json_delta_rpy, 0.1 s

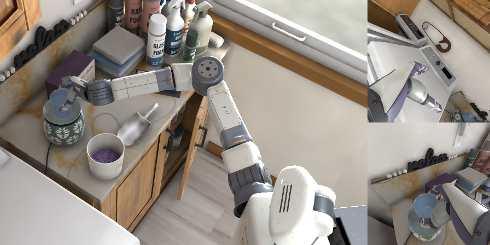R 574 -663 186, 58 0 -82, -1 -100 0, 62, tips 15 9 124, 23 85 126, 7 85 125, -10 42 56, -22 41 51. L 483 -7 353, 35 -91 -20, -93 -37 5, 96, tips 15 12 123, 21 -106 124, 4 -106 125, -13 -107 122, -28 -104 102. Base. Camera 479 359 1387, -19 -59 -79, -98 16 12

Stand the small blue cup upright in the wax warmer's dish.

{"right": {"grip": 0.63, "thumb": {"thumb_x": -1.3, "thumb_y": -16.7, "thumb_z": 1.0}, "index": {"index_x": 0.2, "index_y": 9.6, "index_z": 0.2}, "middle": {"middle_x": 0.1, "middle_y": 8.1, "middle_z": 0.9}}}
